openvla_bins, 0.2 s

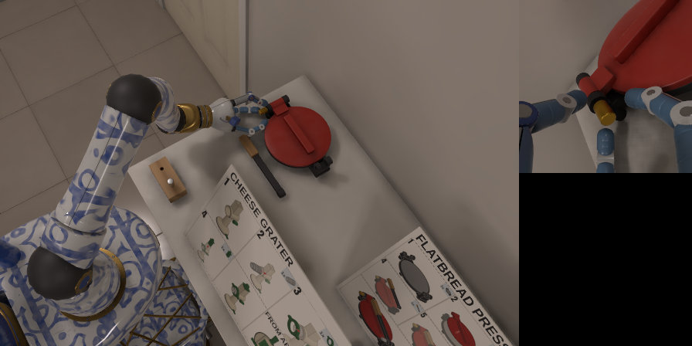R 2 -166 1275, 89 -13 43, -23 69 69, 42, tips 0 -28 147, 26 14 147, -25 14 147. Base. Camera 1162, 3 -38 -92

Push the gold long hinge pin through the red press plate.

120 128 127 128 128 128 77 128 128 128 127 128 128 128 128 128 128 128 128
